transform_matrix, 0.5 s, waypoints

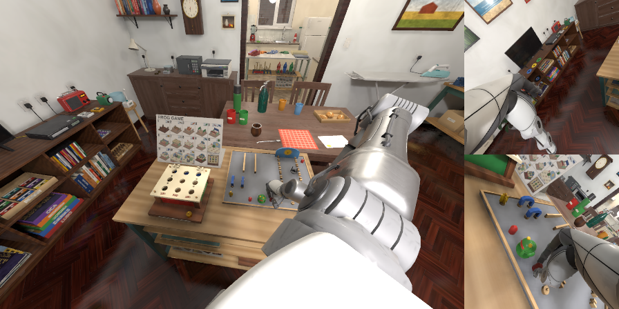R 301 -494 32, -3 -8 -100, 94 -33 0, 3, tips 16 36 133, 18 63 135, 7 47 70, -11 37 71. L 353 418 492, -1 0 -100, -97 -26 1, 104, tips 9 10 133, 25 -112 135, 6 -113 135, -11 -113 131. Base. Head -42 42. Camera 114 -56 720, 55 -50 -67, -67 -74 0
right matrix: 0.327 0.945 -0.026 0.301 0.941 -0.328 -0.083 -0.494 -0.087 0.003 -0.996 0.032; gripper: 0.003; thumb: 0.016 0.036 0.133; index: 0.018 0.063 0.135; middle: 0.007 0.047 0.070; ring: -0.011 0.037 0.071
left matrix: 0.257 -0.966 -0.006 0.353 -0.966 -0.257 0.000 0.418 -0.002 0.005 -1.000 0.492; gripper: 0.104; thumb: 0.009 0.010 0.133; index: 0.025 -0.112 0.135; middle: 0.006 -0.113 0.135; ring: -0.011 -0.113 0.131
base: 0.000 0.000 0.000
head: -0.733 0.734

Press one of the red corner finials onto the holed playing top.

right matrix: 0.327 0.945 -0.026 0.301 0.941 -0.328 -0.083 -0.494 -0.087 0.002 -0.996 0.061; gripper: 0.000; thumb: 0.020 0.072 0.116; index: 0.024 0.028 0.116; middle: 0.007 0.047 0.071
left matrix: 0.257 -0.966 -0.005 0.353 -0.966 -0.257 -0.001 0.418 0.000 0.005 -1.000 0.492
